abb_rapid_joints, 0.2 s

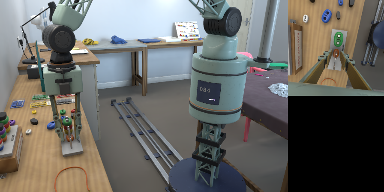R joints 19 53 96 0 31 106, 816 -270 43, 1 0 -100, -82 57 -1, 38. Torso joints 222. Base. Camera 1313 403 485, -77 -53 -35, -57 82 0
MoveAbsJ [19.0,52.7,95.8,0.3,31.0,105.6], vmax, fine, tool0;
g_MoveTo 37.6;
Set_torso [222.3];
Set_base [0.0,0.0,0.0];

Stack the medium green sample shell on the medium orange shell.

MoveAbsJ [19.3,50.0,95.9,0.3,33.6,105.3], vmax, fine, tool0;
Set_base [0.1,-0.1,0.0];
